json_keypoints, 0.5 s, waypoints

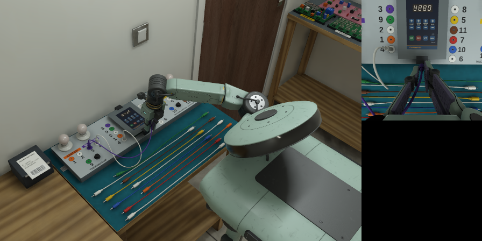R 697 -72 949, 20 0 -98, 0 -100 0, 12. Base. Camera -166 676 2112, 48 -52 -70, -70 -71 5
{"arm": {"points": [673.1, -72.8, 1066.2, 697.1, -56.6, 948.6, 697.2, -88.2, 948.6]}, "base": [0.0, 0.0, 0.000]}

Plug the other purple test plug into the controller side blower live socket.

{"arm": {"points": [686.4, -64.1, 1121.7, 712.1, -51.2, 1004.5, 712.4, -76.9, 1004.5]}, "base": [-0.1, 0.0, 0.000]}
